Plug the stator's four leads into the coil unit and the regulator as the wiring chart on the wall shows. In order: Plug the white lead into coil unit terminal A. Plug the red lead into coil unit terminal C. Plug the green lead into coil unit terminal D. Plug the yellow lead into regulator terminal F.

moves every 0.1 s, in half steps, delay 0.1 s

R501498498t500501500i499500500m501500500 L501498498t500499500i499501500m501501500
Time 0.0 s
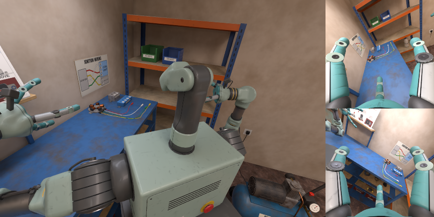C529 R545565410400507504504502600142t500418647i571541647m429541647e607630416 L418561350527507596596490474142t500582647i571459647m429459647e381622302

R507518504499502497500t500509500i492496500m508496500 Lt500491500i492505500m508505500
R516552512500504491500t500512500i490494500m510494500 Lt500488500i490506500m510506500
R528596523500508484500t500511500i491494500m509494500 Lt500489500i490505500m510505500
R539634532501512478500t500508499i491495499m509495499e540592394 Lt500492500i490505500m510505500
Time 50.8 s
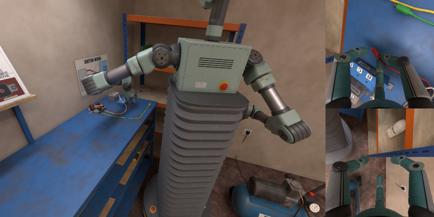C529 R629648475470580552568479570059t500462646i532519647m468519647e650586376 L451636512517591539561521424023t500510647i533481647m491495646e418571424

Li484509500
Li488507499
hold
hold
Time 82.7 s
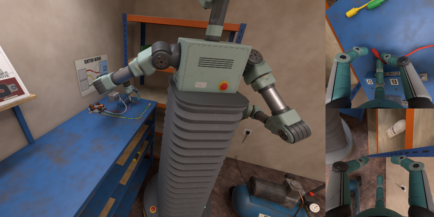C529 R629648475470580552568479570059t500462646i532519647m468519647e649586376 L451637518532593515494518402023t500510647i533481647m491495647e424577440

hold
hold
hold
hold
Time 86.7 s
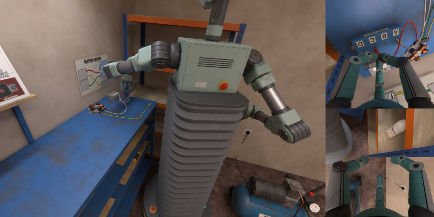C529 R629648475470580552568479570059t500462646i532519647m468519647e649586376 L431622528476596483503483401004t500509647i511494646m493495647e428564469

hold
L500498497497500503500
hold
hold
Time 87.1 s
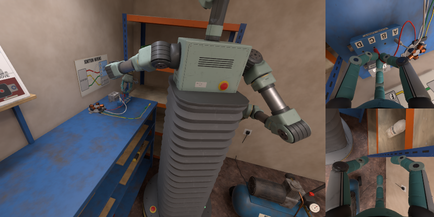C529 R629648475470580552568479570059t500462646i532519647m468519647e649586376 L430623528474595480503480402004t500509647i511494646m493495647e430564472

hold
L503498497
hold
L504500496
L503502497
L503504497
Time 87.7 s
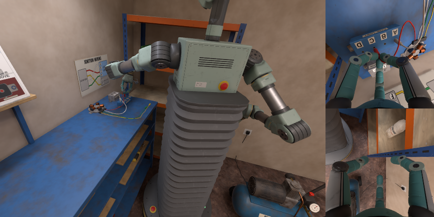C529 R629648475470580552568479570059t500462646i532519647m468519647e649586376 L431623528474594479503480402004t500509647i511494646m493495647e430564472

L501506499
L503506497
L503506497e506512500
L503506497e507514501
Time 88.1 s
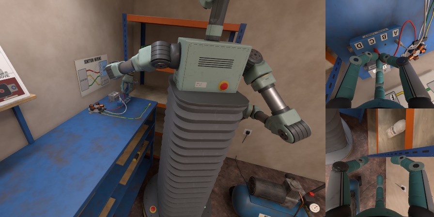C529 R629648475470580552568479570059t500462646i532519647m468519647e649586376 L431624528474594479503480402004t500509647i511494646m493495647e431565472

L500506500
L499506499
L497508497
L498508496
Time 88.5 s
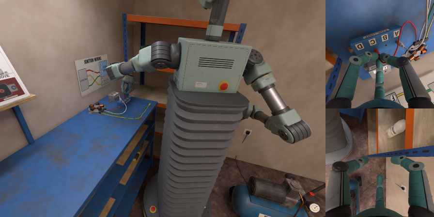C529 R629648475470580552568479570059t500462646i532519647m468519647e649586376 L431624528474594480503480402004t500509647i511494645m493495647e431566472

L498510496
hold
hold
hold
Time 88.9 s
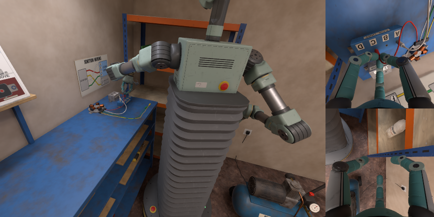C529 R629648475470580553568479570059t500462646i532519647m468519647e649586376 L431625529474594480503480402004t500509647i510494645m492496647e432567472

hold
hold
hold
hold
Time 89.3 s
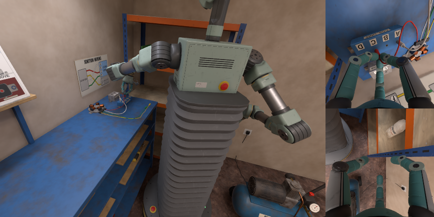C529 R629648475470580552568479570059t500462646i532519647m468519647e649586376 L431625529474594480503480402004t500509647i510494645m492496647e432567472

hold
Lt500499499m501500499
Lt500503500i503498502m497498500
Lt500508500i506497502m493496500
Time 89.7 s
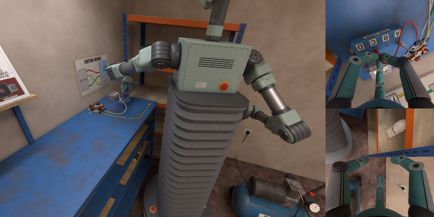C529 R629648475470580553568479570059t500462646i532519647m468519647e649586376 L431625529474594480503480402004t500510647i510494645m492496647e432567472

Lt500509499i507496502m492495499
hold
Lt500503500m497498500
hold
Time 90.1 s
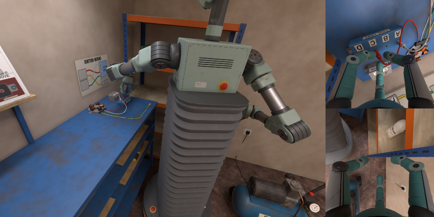C529 R628648476470580552568479570059t500462646i532519647m468519647e649586376 L430626528474594479503480402021t500519646i516491646m484491646e432567471

hold
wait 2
L500498497504500496500
L501498496511500486500
L498498493518498475500
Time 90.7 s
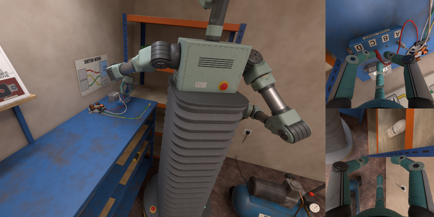C529 R629648475470580552568479570059t500462646i532519647m468519647e649586376 L431626528474594480503480402022t500519647i517490647m484491647e432567471

L497498492527498465500
L497502492530498462500
L496508493529500464500
L497512494522500474500
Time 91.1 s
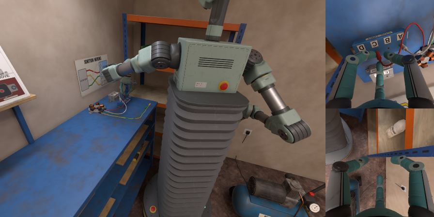C529 R629648475470580552568479570059t500462646i532519647m468519647e649586376 L431627528488599490502490401022t500519647i517490647m484491647e427568464

L500516497514500483500
L500514497507500493500
L501508499
hold
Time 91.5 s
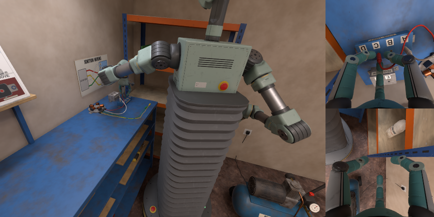C529 R628648475470580553568479570059t500462646i532519647m468519647e649586376 L431629527500600499501499400022t500519647i517490647m484491647e425569458

hold
hold
Lt500494500i496502500m505502500
hold
Lt500494500i496503500m505503500
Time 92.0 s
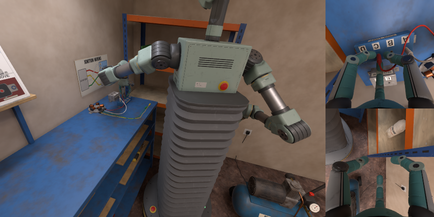C529 R629648475470580552568479570059t500462646i532519647m468519647e649586376 L431630527500600500501500400018t500516647i515491647m486492647e425569458

Lt500494500i496503500m505503500
Lt500495500i496503500m505503500
Lt500494500i497501500m500500499
Lt500492496i490505495m510506494
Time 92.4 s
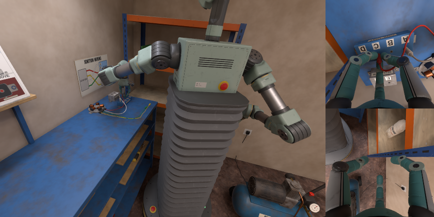C529 R629648475470580552568479570059t500462646i532519647m468519647e649586376 L430630527500600499501499400009t500511648i512493647m489494648e425569458

Lt500480488i476514483m525515482
Lt500472480i466520471m535520471
Lt500478485i471516478m529517477
Lt500478486m529517478
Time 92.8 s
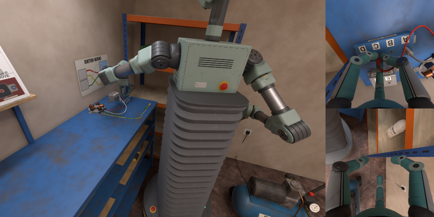C529 R629648475470580552568479570059t500462646i532519647m468519647e649586376 L431630527500600499501499400005t500508646i511494647m491494646e425569458

L501496499
hold
hold
L501498499
L501502499
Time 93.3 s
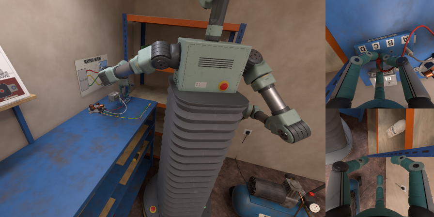C529 R629648475470580552568479570059t500462646i532519647m468519647e649586376 L430630527500600499501499400005t500508646i511494647m490494647e425569458

L501506499
L501510499
L501514499t500476484i469518475m532518474
L501516499t500473481i466519470m535520469
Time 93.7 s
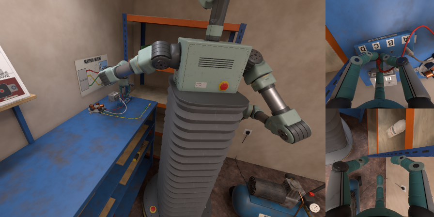C529 R629648475470580553568479570059t500462646i532519647m468519647e649586376 L430630528500600500501500400005t500508646i511494647m490494647e425570458

L501520499t500471478i463521466m537521465
L503522497
L503524497t500472479
L500520500t500481486i468514472m534515470
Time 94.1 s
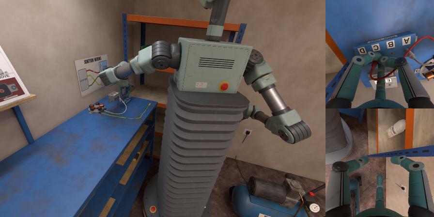C529 R629648475470580553568479570059t500462646i532519647m468519647e649586376 L431632527500600499501499400000t500500641i508500644m492500645e426570458

L501516501t500484489i471512477m531513475
Lt500510505i498496502m503497501
Li496497502m504498502
L500512503m505498501
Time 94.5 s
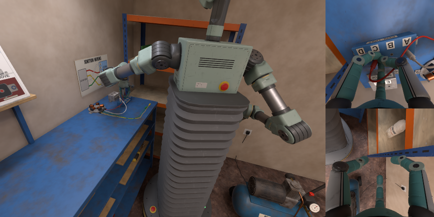C529 R629648475470580553568479570059t500462646i532519647m468519647e650586376 L431633527500600500501500400000t500503643i510501646m490500646e426571458

Li493497500m507498500
Li492497500m508498500
Li491497500m509497500
Li490497499m509498499
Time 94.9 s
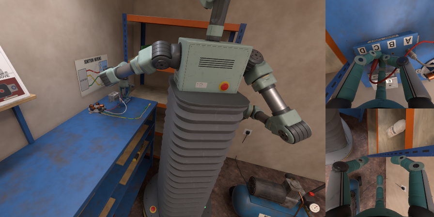C529 R629648475470580553568479570059t500462646i532519647m468519647e649586376 L431632528500600500501500400002t500507645i510503647m490502647e426571458

Lt500496498i484500493m515501493
Lt500484491i471508479m529509479
Lt500475483i460514464m540515464
L501516496t500475481i459515461m541516461
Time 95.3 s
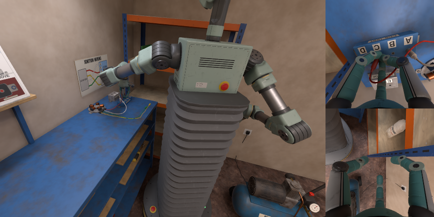C529 R629648475470580553568479570059t500462646i532519647m468519647e649586376 L431632528500600500501500400000t500505644i509503647m491503647e426571458

Lt500479486i463513468m537514468
L499498499500500500500t500484489i467511474m533512474
Lt500488493i471509480m529509480
Lt500491495i476506485m524507485
